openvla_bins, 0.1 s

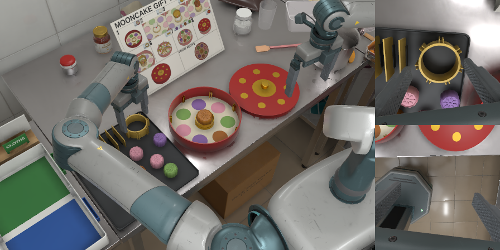R 365 -126 1233, 0 60 80, 87 -39 29, 128. L -181 -20 1382, 1 60 80, 62 -63 47, 94. Camera 1159, 0 -60 -80

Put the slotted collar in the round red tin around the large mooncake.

128 128 128 128 128 128 255 128 128 128 128 128 128 186
